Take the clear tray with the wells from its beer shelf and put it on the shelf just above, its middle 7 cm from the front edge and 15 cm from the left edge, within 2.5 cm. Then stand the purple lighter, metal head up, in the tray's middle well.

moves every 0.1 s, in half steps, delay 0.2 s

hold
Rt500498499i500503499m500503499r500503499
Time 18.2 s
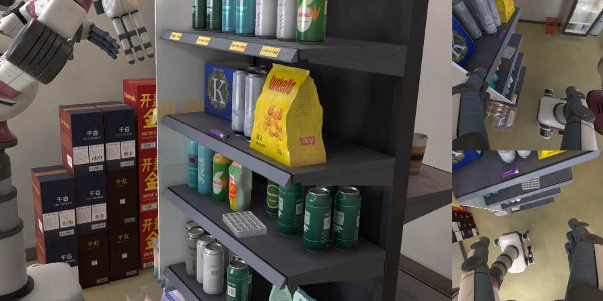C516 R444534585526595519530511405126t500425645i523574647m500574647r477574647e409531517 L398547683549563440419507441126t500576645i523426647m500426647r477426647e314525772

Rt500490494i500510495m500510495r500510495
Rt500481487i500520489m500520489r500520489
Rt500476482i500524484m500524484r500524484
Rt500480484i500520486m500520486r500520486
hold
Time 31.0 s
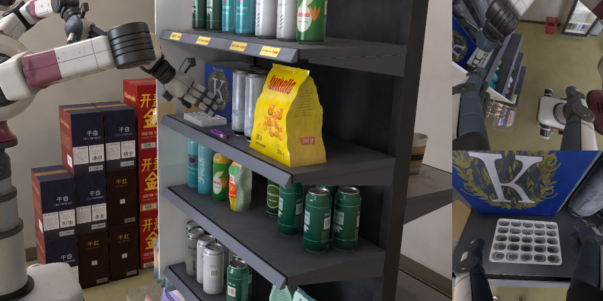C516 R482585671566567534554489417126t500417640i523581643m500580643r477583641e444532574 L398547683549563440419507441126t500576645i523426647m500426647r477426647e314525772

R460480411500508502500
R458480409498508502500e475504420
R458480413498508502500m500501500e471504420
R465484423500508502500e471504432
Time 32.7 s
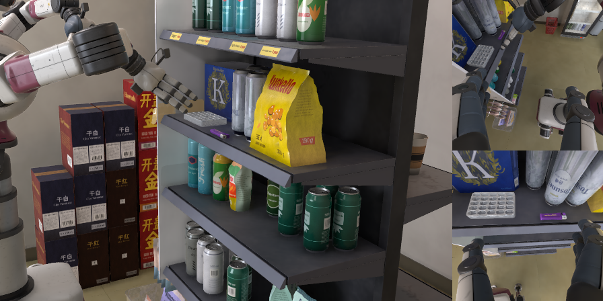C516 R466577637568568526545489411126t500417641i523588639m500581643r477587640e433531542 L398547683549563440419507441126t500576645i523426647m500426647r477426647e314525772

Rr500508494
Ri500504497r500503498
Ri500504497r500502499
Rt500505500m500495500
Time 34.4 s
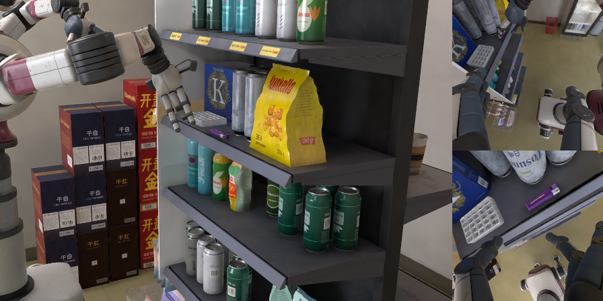C516 R474582631544585528502530405070t500449645i523603629m500537647r477603629e431536537 L398547683549563440419507441126t500576645i523426647m500426647r477426647e314525772

R521514485522528532500t500509500
R519514485524528532500t500501500i500499501m500496499
R521514483522530532500t500504499i500496503m500491498r500498502
R521514485522530532500t500501500i500499500m500499500r500499500
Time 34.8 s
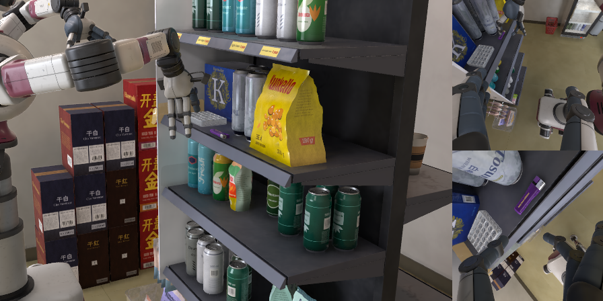C516 R478585628530589535473543414056t500459645i523603629m500534647r477603629e430539535 L398547683549563440419507441126t500576645i523426647m500426647r477426647e314525772

R521514487522528532500t500505500i500499500m500497500r500499501
R523512490524528532500i500503498m500505501r500501499
R525512492524530532500i500501499r500503497
R528512498522530530500i500501499r500502498
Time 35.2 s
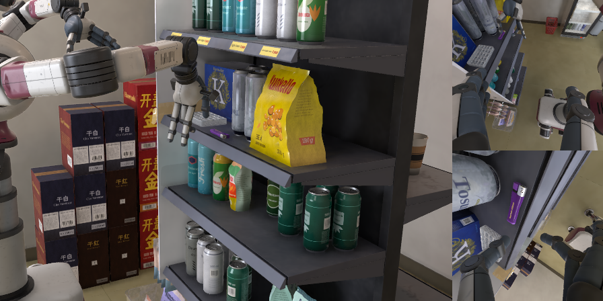C516 R482588625517588545444546431050t500462645i523600630m500529646r477600631e429543532 L398547683549563440419507441126t500576645i523426647m500426647r477426647e314525772

R528512502522528532500r500502498
R528510504522528532500r500503497
R528510502522528530500
R526508502520524525500
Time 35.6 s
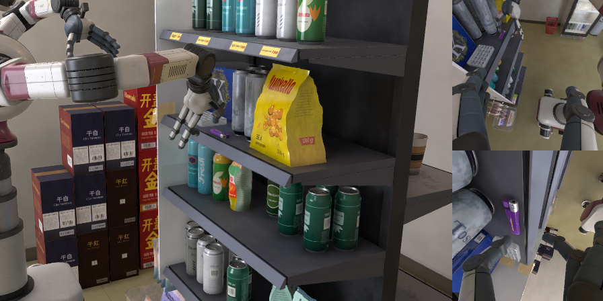C516 R488591625508582557421540453050t500465645i523602629m500533647r477600631e430546533 L398547683549563440419507441126t500576645i523426647m500426647r477426647e314525772

R520506501517520521500
R514506503511514515500
R508504501507510509500
R504502500504504504500
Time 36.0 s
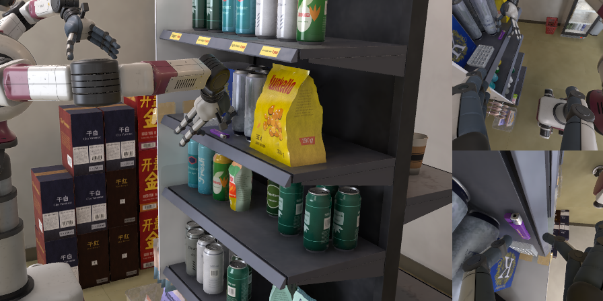C516 R493592625503574567407528474050t500465645i523602629m500533647r477600631e431548534 L398547683549563440419507441126t500576645i523426647m500426647r477426647e314525772

hold
hold
hold
R498508500t500499500m500502500
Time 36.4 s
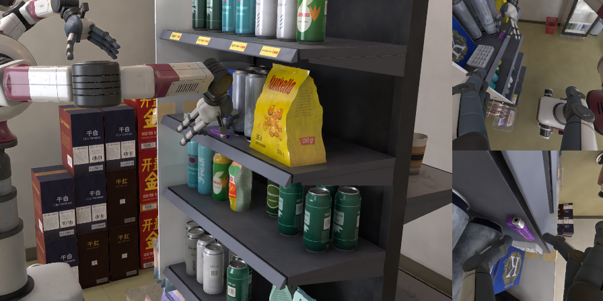C516 R494593626503572570405524479050t500465645i523602629m500533647r477600631e432549534 L398547683549563440419507441126t500576645i523426647m500426647r477426647e314525772

R498516500
R500520500498502500500
R500518500t500504500m500496500r500502498
R496510500t500512500m500488500
R492502497
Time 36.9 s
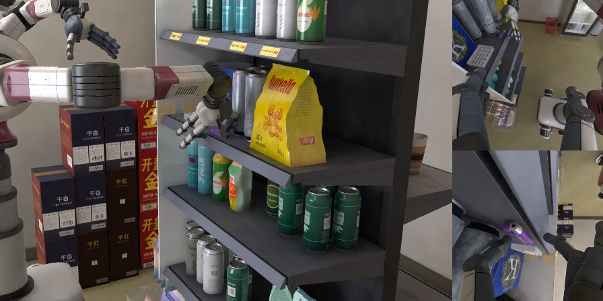C516 R494596626503572569405524479052t500464645i523602629m500534646r477600631e432549534 L398547683549564440419507441126t500576645i523426647m500426647r477426647e314525772

R490498497t500512500m500501500
R490500497t500513500
R490500497t500513500
R490502497t500502499m500494499
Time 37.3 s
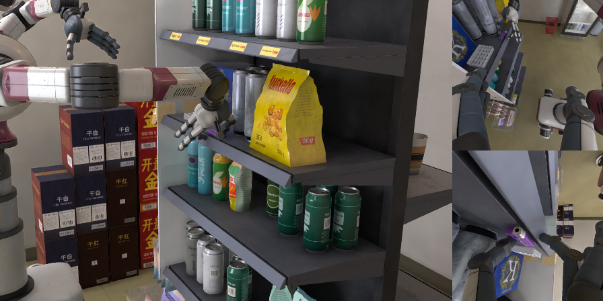C516 R493596625504572569405525479035t500474645i523602629m500527647r477600632e431550533 L398547683549563440419507441126t500576645i523426647m500426647r477426647e314525772

Rt500504497i500499502m500485497r500501499
R498504500t500507496i500496504m500478495r500497502
Rt500510496i500494505m500482495r500494505
Rt500510497i500494505m500488497r500494505
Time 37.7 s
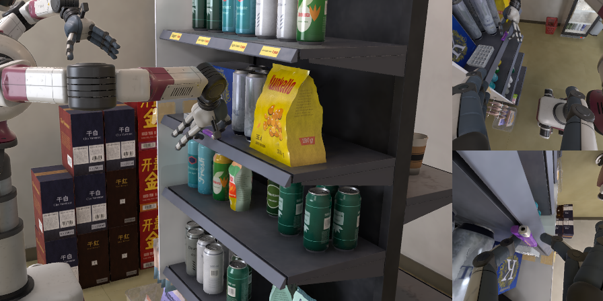C516 R491596625504572569405525480029t500479645i523603629m500526646r477599632e430550532 L398547683549563440419507441126t500576645i523426647m500426647r477426647e314525772

Rt500510497i500494505r500496503
Ri500494505r500497502
Ri500493505m500489497r500497502
Ri500493504m500488496
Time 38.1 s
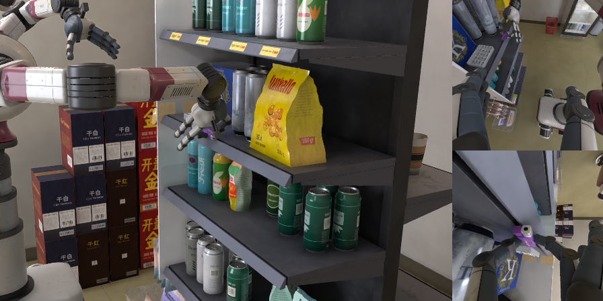C516 R491596625504572569405525480017t500482644i523596634m500517644r477592638e430550532 L398547683549563440419507441126t500576645i523426647m500426647r477426647e314525772

Ri500493504r500498501
R500502500t500509498i500493504r500498501
R498496500i500493504r500497502
R496486498i500493504r500496502
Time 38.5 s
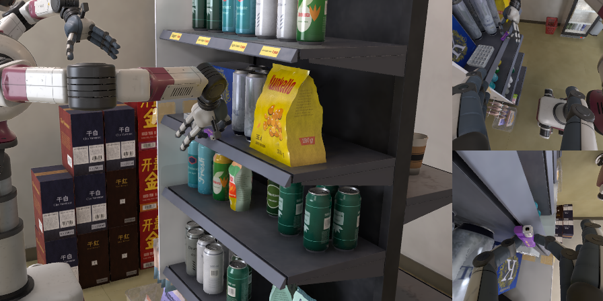C516 R491596625504572569405525480016t500483644i523588640m500517645r477589640e430550532 L398547683549563440419507441126t500576645i523426647m500426647r477426647e314525772

R490478493t500507498m500489497
R483476491t500504499i500496501m500494498r500498501
R481480491t500503499i500499500m500495498r500499500
R485484491i500502499
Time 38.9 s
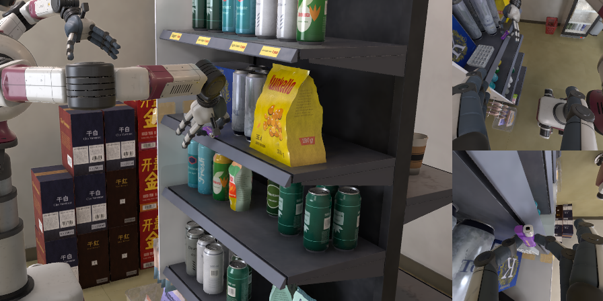C516 R490593624504572569405524480016t500483644i523581644m500517645r477585642e429549531 L398547683549563440419507441126t500576645i523426647m500426647r477426647e314525772

R490492495t500503499i500504498
Ri500504498
hold
hold
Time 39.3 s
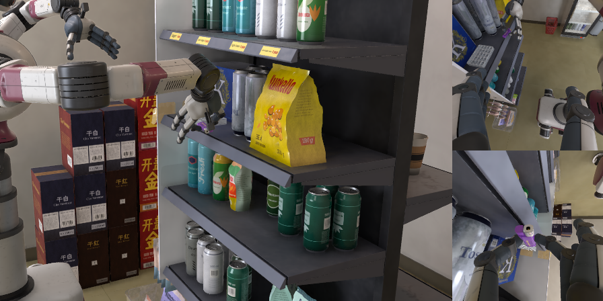C516 R487590622504572569405524480017t500483644i523581644m500518646r477583643e426549528 L398547683549563440419507441126t500576645i523426647m500426647r477426647e314525772

R498498504498496496500
R495494508495494492500
R491490515491492485500
R488486525485488479500
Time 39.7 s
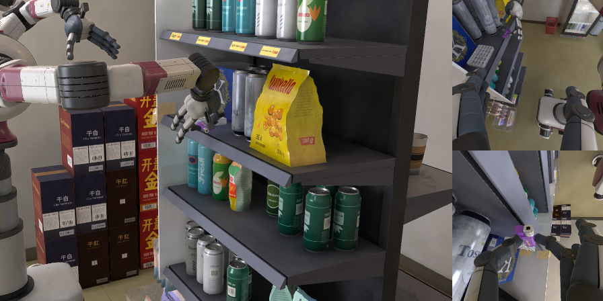C516 R486590623504573568406526478017t500483644i523583643m500518646r477583642e427548528 L398547683549564440419507441126t500576645i523426647m500426647r477426647e314525772

R484482533480484471500e511486515
R481478537478480464500e515484521
R479478539477478462500m500493498
R479478541477478462500
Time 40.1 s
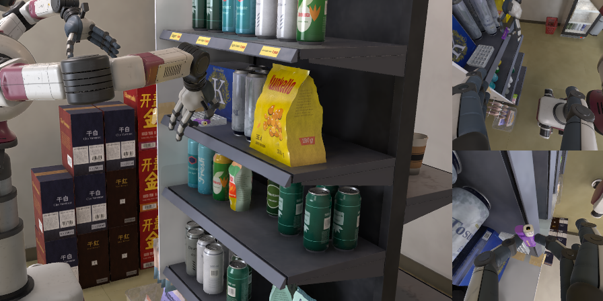C516 R483587628511579560415539465017t500483644i523583642m500518645r477583642e428546530 L398547683549564440419507441126t500576645i523426647m500426647r477426647e314525772

R479480541475478462500t500502499
R481482541475480462500t500504499m500492497r500499500
R483484539477480462500t500503499m500494498
R485486539477478462500
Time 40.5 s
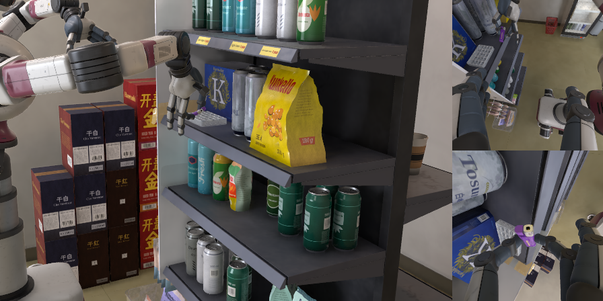C516 R479582637526584548436552443017t500483644i523583642m500518646r477583642e431540536 L398547683549564440419507441126t500576645i523426647m500426647r477426647e314525772

R489490539477478462500t500504499m500493498
R491494539475478462500t500505499i500498501m500491497r500498501
R493494538475478460500t500506498i500496502m500489496r500497502
R495498538477478460500t500507497m500488495
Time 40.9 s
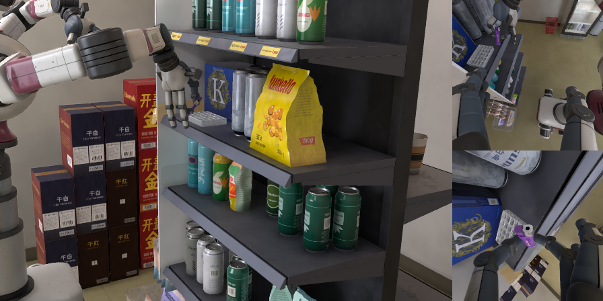C516 R477580645543582538462555425017t500483644i523583642m500517645r477582643e435534544 L398547683549564440419507441126t500576645i523426647m500426647r477426647e314525772

R497500538477478462500t500508497i500497502m500486495r500497502
R500502536477478462500t500509497i500498501m500486494e515490547
R500502536477480462500i500498501m500485494
R501504536477480462500
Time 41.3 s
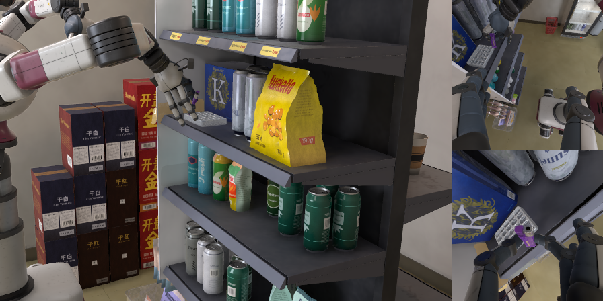C516 R477579653560573533491546412016t500483644i523579644m500517645r477579645e438528554 L398547683549564440419507441126t500576645i523426647m500426647r477426647e314525772

R501506536475478460500r500499500
R501506536475478460500
R503506536477478462500
R503506536477478462500
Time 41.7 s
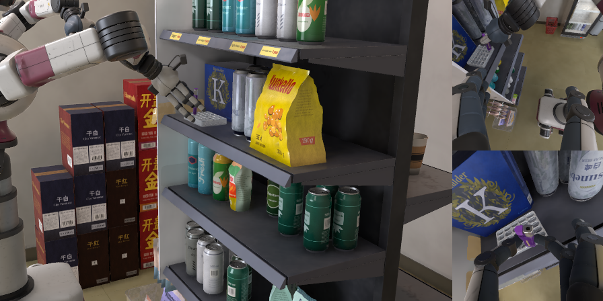C516 R477580661574559531517528406016t500483644i523578645m500517645r477578645e440526565 L398547683549564440419507441126t500576645i523426647m500426647r477426647e314524772

R504504534477478462500
R504506534478480464500
R506510526482484471500
R511514521486488477500
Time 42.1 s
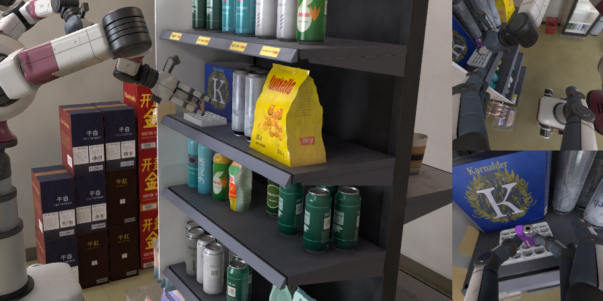C516 R478580669583543535537503407016t500483644i523578645m500517645r477577645e442525575 L398547683549564440419507441126t500576645i523426647m500426647r477426647e314524772

R513516513491492485500
R512514507495494492500t500505498m500490496
R506508502t500503499i500501500m500494498r500501500
Ri500503498r500504499
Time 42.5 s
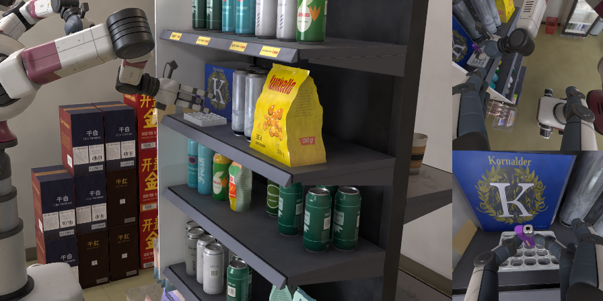C516 R481583673586534538544489411016t500483644i523578645m500517645r477577645e443526581 L398547683549564440419507441126t500576645i523426647m500426647r477426647e314525772

Ri500504498r500505498
Ri500504498r500504498
hold
R500500500498500500500
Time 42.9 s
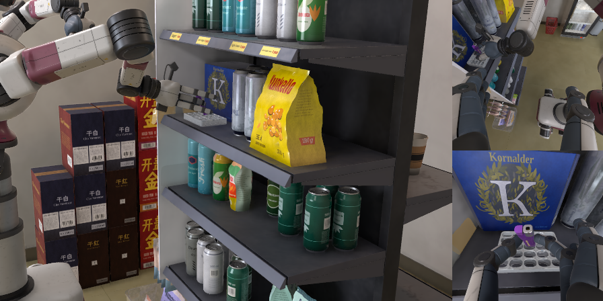C516 R481584673586533539545488411017t500483645i523581644m500517645r477581644e443526582 L398547683549563440419507441126t500576645i523426647m500426647r477426647e314525772

R500500500496498502500
R500502500i500501499r500501499
R498504500
R496504502
R494502502
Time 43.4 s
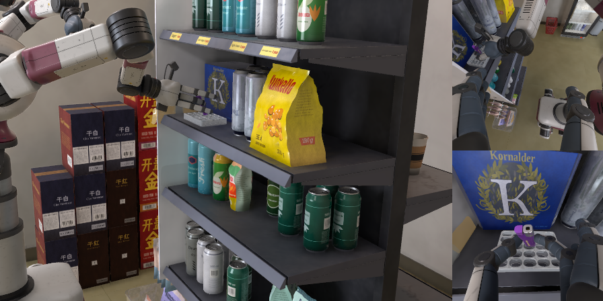C516 R481584673586534539546486412017t500483645i523583643m500517645r477583643e443526581 L398547683549563440419507441126t500576645i523426647m500426647r477426647e314525772

R492502501
R494504502
R498504502500500506500
R502502500501498514500
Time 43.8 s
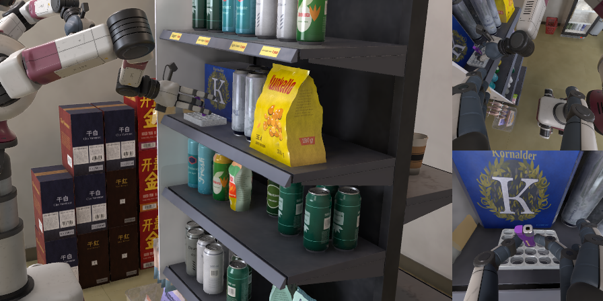C516 R480585673585534539546486412017t500483645i523584642m500517645r477584642e443526582 L398547683549563440419507441126t500576645i523426647m500426647r477426647e314525772

R508500499500496522500e498500472
R512502497500496530500e496496466
R514504499502496532500
R514502499502498532500m500493497
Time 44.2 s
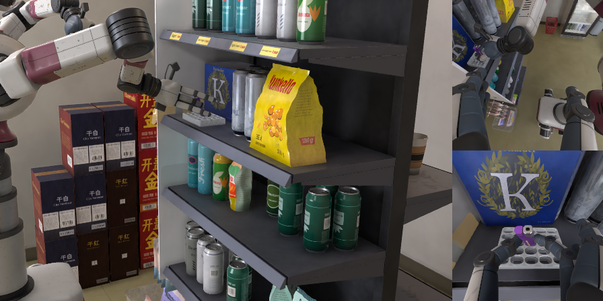C516 R480585674581542540548491413017t500483645i523584642m500517645r477584642e443526579 L398547683549563440419507441126t500576645i523426647m500426647r477426647e314525772

R512502499502498530500i500499501m500494498r500499501
R510502499502498526500m500493497
R506504498501500516500m500494498
R504504500500500506500i500501500r500501500
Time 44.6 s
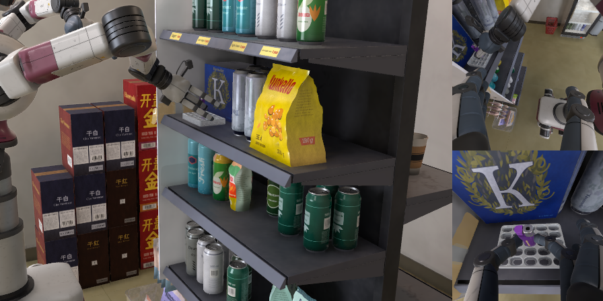C516 R483586673569559542550503413017t500483645i523584642m500517645r477584642e441524574 L398547683549563440419507441126t500576645i523426647m500426647r477426647e314524772

R500504502
R500504500
hold
Ri500501499r500501499
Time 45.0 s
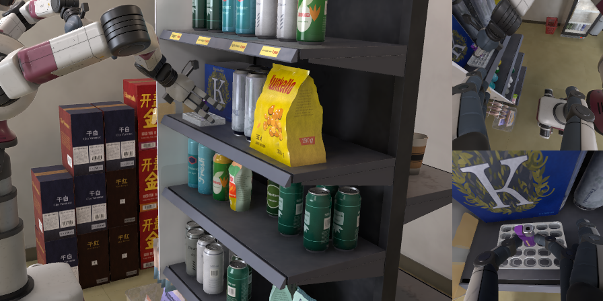C516 R484587673564564543550508414017t500483645i523584642m500517645r477584642e441524574 L398547683549563440419507441126t500576645i523426647m500426647r477426647e314524772

R500502500
hold
Ri500499500r500499500
hold
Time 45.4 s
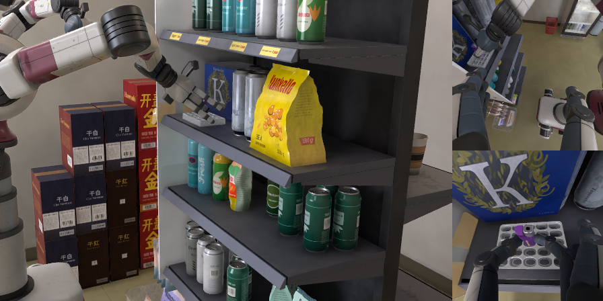C516 R484588673564564543550507414017t500483644i523585642m500517645r477585642e441524574 L398547683549563440419507441126t500576645i523426647m500426647r477426647e314524772

Rt500502500i500499500m500497499r500499500
R500500500502500498500t500499500i500501500m500499500r500501500
Rt500498500m500502500
Rt500497500m500503500
R496500498t500496500m500504500
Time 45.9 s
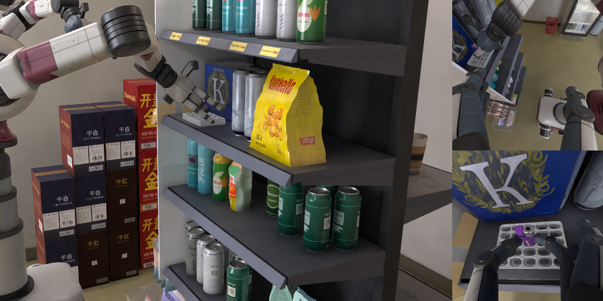C516 R484588673564563543550508414018t500482645i523584642m500518645r477584642e441524573 L398547683549563440419507441126t500576645i523426647m500426647r477426647e314524772

R490498493t500490500i500505497m500508500r500505497
R483494489498500502500t500483500i500511493m500517501r500511493
R475490482t500483500i500512492r500512492
R469486480i500510492r500510492
